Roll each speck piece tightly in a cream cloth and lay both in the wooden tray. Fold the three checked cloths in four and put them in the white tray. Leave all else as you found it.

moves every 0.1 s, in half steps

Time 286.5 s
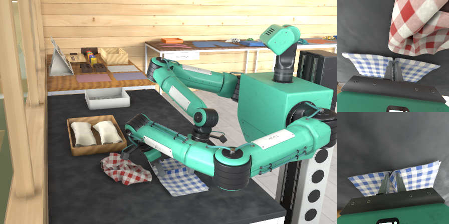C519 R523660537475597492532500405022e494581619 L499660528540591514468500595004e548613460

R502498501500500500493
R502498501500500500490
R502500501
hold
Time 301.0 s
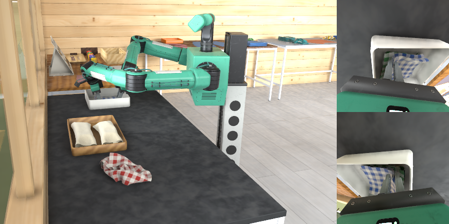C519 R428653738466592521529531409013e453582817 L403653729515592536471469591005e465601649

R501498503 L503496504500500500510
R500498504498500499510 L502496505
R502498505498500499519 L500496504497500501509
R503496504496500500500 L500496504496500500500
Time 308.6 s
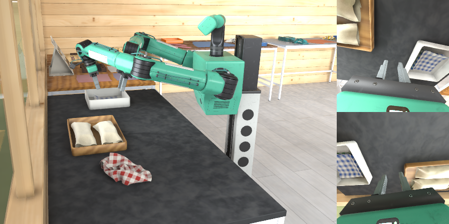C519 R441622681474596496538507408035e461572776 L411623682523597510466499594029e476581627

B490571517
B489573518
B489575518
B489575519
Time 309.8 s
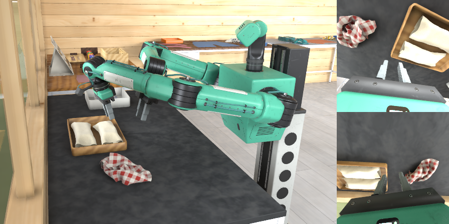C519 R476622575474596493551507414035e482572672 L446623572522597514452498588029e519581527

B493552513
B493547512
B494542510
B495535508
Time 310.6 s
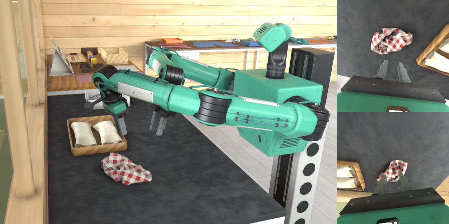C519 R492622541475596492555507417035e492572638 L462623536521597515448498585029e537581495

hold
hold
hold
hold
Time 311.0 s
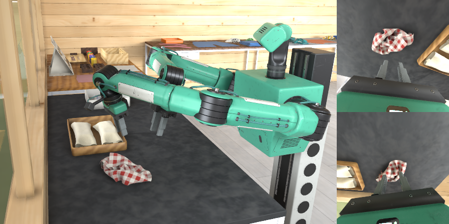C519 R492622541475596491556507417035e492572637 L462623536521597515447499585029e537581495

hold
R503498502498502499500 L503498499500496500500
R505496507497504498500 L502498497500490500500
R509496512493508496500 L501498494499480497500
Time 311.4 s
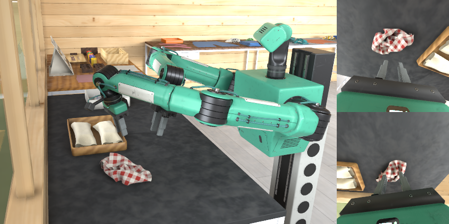C519 R492622541475596491554506416035e492572638 L462623536521597515445499583029e537581494

R512494516491510495500 L501498489497472496500
R512494520490514494500 L499498486497466496500
R513492521488516493503 L500500484497462496500
R513492521487516490500 L500500484498460495500
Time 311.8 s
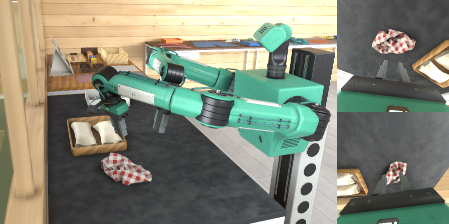C519 R494621545478597486546497411038e491573645 L461623533519596518427502568029e538582492

R513492521487516490500 L501500487500462496500e503500490
R513494521487516490500 L499498486501462494500
R513494521487516490500 L500498484499462493500
R513494521488516489500 L501498487499460493500
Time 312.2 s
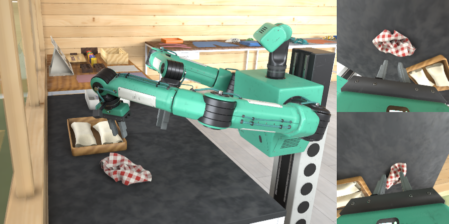C519 R497620549483596479535486408038e491575652 L460623530518596523411506545029e539582489

R512494520488516489500 L501500487499460493500
R512494520488516489500 L499500486499462493500
R512492520488516489500 L500500484500462491500
R512494520488516489500 L501500487502462492500e502500492
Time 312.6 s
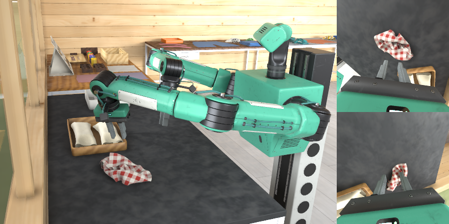C519 R498619554488595472523475406038e491578660 L460624527516595528402511519029e540583486

R512494520488516489500 L501500487502462492500
R512494520488516489500 L502498485500462491500
R510494519487516486500 L502498485501462489500
R509496521489516487500 L501500487502464488500
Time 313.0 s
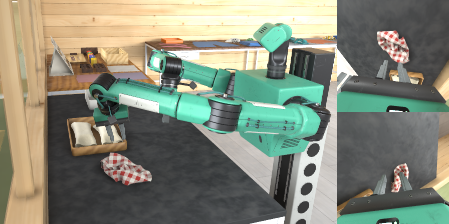C519 R500618558492593464509465407038e492581668 L459624524514594533402518491029e542582483

R507496520489516487500 L501502487502464488500
R510496519487516486500 L501500487502462488500
R510496519488516484500 L502498485503462490500e504502489
R509496521488516484500 L502500485504464489500e505502491
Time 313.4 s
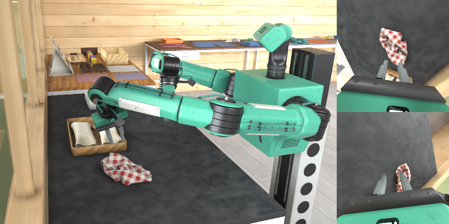C519 R502618562497590457494457410038e493584676 L459625521512592538410526466029e543583480

R507494520488516484500 L502502485502464488500e504504493
R507496520488516484500 L500504484503464486500e499506497
R507496520489516483500 L500504484503464486500e500510496
R508496523489516483500 L502504485506464485500e502512492
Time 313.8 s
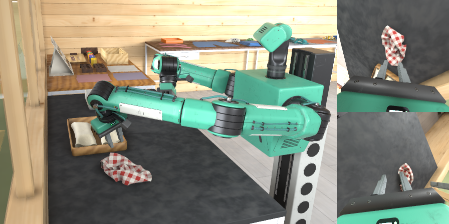C519 R503617566502586450478451415038e495588685 L459626518511590543425535445029e545584478

R509494521489516483500 L502506488506464485500
R507496520487516482500 L502506485504464484500
R507496520488516480500 L502508485504466484500
R506496522488516480500 L502508485505466482500
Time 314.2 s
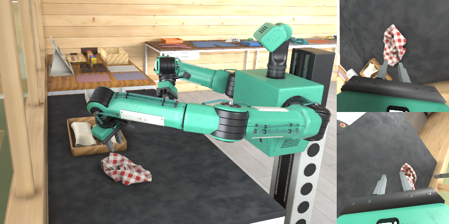C519 R504617571507581442462448423038e499592693 L458627515509587548446545429029e546586475

R505496519490514481500 L502508488507468483500
R503496511 L502502492503480490500
R503498504497502496500 L502500497502492497500
R503498499 L503498499
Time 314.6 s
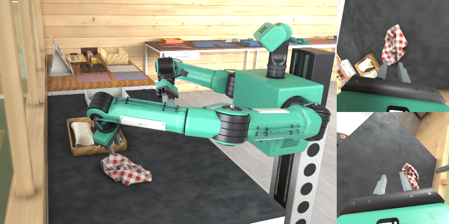C519 R504616573510578438453449428038e501594698 L458628513508585552461551423029e547587473

hold
R503498499
hold
L505496498
R504498497e499494497
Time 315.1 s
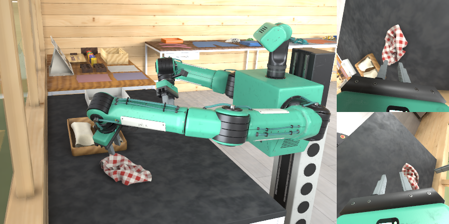C519 R504616573510577438453449429038e501594698 L458628513508585552461551423029e547587473

hold
R503498499
hold
hold
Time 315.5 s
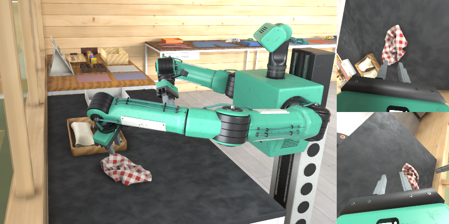C519 R504616573510577438453448429038e502594698 L458628513508585552461551423029e547587473

R505498507498506492500 L503502495501486494500
R506496515493512484500 L501508489503472486500e502506497
R505494519491514479500 L502510485506466481500e499508497
R505494519489514478500 L502508488507466479500e498508499
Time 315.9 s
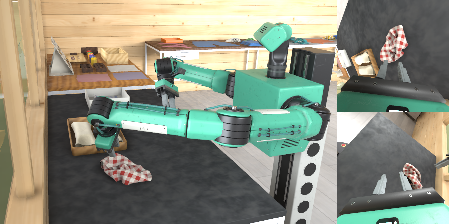C519 R505616576514573433442451435038e504595703 L458630511506583556481556419029e548588472

R505496516489514478500 L502510488507468479500
R505496516490512481500 L502510488507468479500
R503496515493512480500 L502510488507468479500
R504496514493510480500 L503510490507468479500
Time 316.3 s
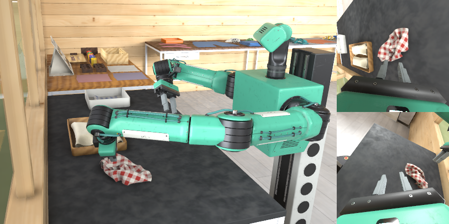C519 R505615580518566427429457444038e508599709 L458632508505579562509561421029e549590470

R504496514493510480500 L502510492507468479500
R504496514493510480500 L502510492508470477500
R503496515491510479500 L503510490506470476500
R502498513491508479500 L503512490506470476500
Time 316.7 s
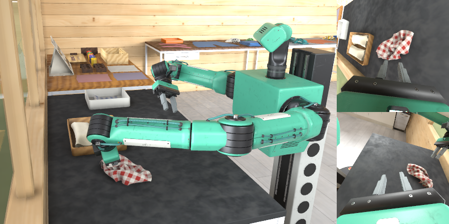C519 R505615583522559422420465452038e512602714 L458635507504575566536560429029e550593468

R502500513494508478500 L503512490509470475500
R502498513494508478500 L503512490509472475500e496530500
R501498514494508478500 L502514492507472474500e497534501
R502498513493508480500 L504516493507472474500e498532499
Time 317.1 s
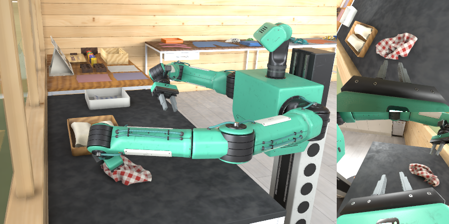C519 R505615586526551418412476458038e516604718 L458638505503570571561555443029e550597467

R502498513493508480500 L504516493508472473500e497530501
R503498511495506481500e509500509 L502514492508474473500e495524504
R502498508496506482500e510508510 L503516495508474473500e495528504
R503500506495506484500 L502518497508474473500e494532506
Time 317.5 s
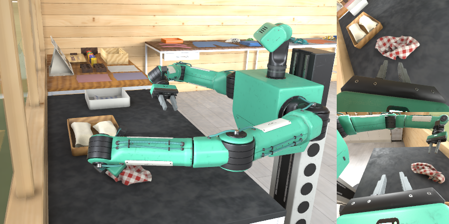C519 R505615588528544415408487463038e520605721 L458642504502565576580544460029e551603466

R502498505494504485500 L502518497508474473500e498526503
R503498504496504486500 L503520499507474472500
R502496501495504488500 L503520502507474472500e498530503
R503498499496504491500 L501522507508476470500
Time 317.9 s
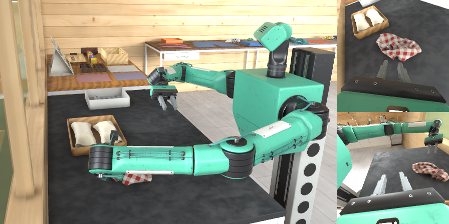C519 R505614589529538412406495466038e522606723 L458646504501561579594527478029e551608465

R503498499498502492500 L499526513508476470500
R503496499498502492500 L499526522507476472500
R503496499497502494500 L500526525507478472500
R504496497498502495500 L498524524506480476500e491528511
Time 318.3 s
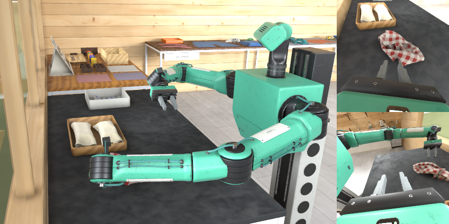C519 R505614589530535411405499468038e522607723 L457652508500557582600507495029e551613466

L498516520505486482500e493528512
R503498499498500499500 L500510512504492489500
L502502505501496494500
hold
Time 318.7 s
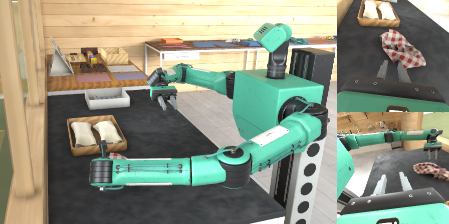C519 R505614589530534411405500468038e522608723 L457654511500556583600499501029e550616467

hold
hold
L503500502500500500497
L506504506500500500496
L508508511
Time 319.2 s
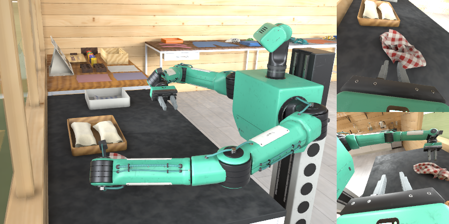C519 R505614589530534411405500468038e522608723 L457655511499556583600499501025e551617467

L507512516
L508514518
L505514519
L505512519
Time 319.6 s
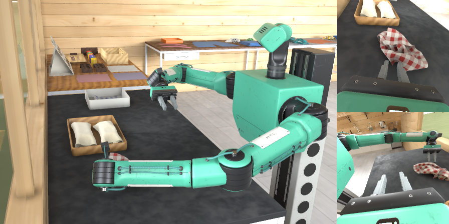C519 R505614589530534411405500468038e522608723 L458658515500556583600500501025e551618467

L504512518
L503508515
L502506513
L502502508
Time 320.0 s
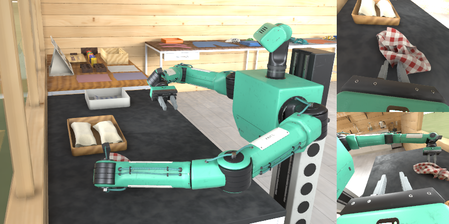C519 R505614589530534411405500468038e522608723 L458660518500556583600500501025e551620467

L503502504
hold
L502498501499500502492
hold
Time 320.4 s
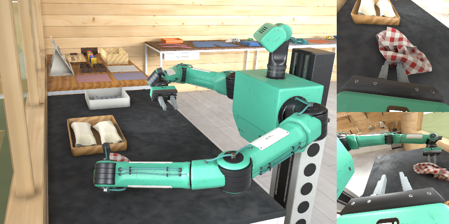C519 R505614589530534411405500468038e522608723 L458661519499556583600500501017e551620467

L503498499500500500503
hold
hold
hold
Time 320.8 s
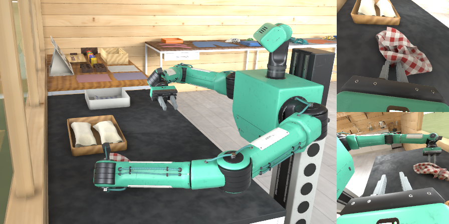C519 R505614589530534411405500468038e522608723 L458661519499556583600500501020e551620467

L503498499500500500492
hold
hold
hold
L503498499502500501497
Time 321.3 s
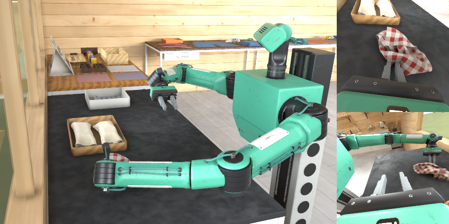C519 R505614589530534411405500468038e522608723 L458661519500556583600500501012e551620467

hold
L503498499
hold
L503498499500500500497
